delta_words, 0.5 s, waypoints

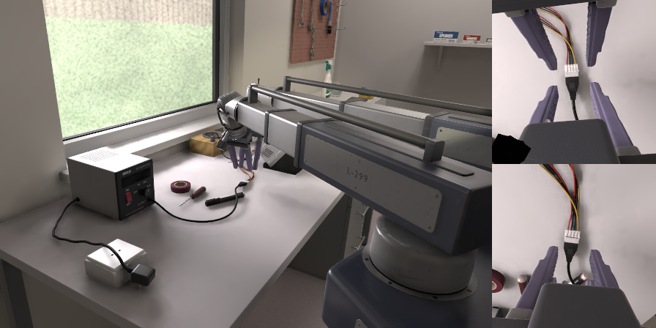R 22 426 1145, -10 96 -25, 92 -1 -40, 40. L 4 413 1103, 17 91 38, 91 0 -41, 40. Camera 494, 1 35 94, 100 -3 0

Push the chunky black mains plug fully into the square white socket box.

R up 7 tipaway 0 L up 6 away 1 tipaway 0
